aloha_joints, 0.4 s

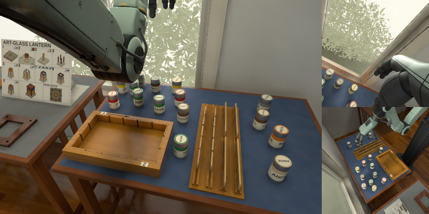R joints -10 37 107 -6 -107 6, 702 111 457, 0 0 -100, 100 1 0, 112, tips 20 -10 148, 30 118 150, 8 122 150, -13 48 80. Torso joints 819. Base. Camera 18 -219 622, 71 36 -61, 43 -90 -3
[-0.177, 0.647, 1.868, -0.104, -1.874, 0.098, 0.97, 0.020, -0.010, 0.148, 0.030, 0.118, 0.150, 0.008, 0.122, 0.150, -0.013, 0.048, 0.080, 0.819, 0.000, 0.000, 0.000]

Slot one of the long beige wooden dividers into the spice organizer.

[-0.094, 0.544, 1.896, 0.039, -1.794, -0.120, 0.73, 0.020, 0.001, 0.149, 0.030, 0.101, 0.150, 0.008, 0.105, 0.150, -0.013, 0.049, 0.080, 0.819, 0.000, 0.000, 0.000]
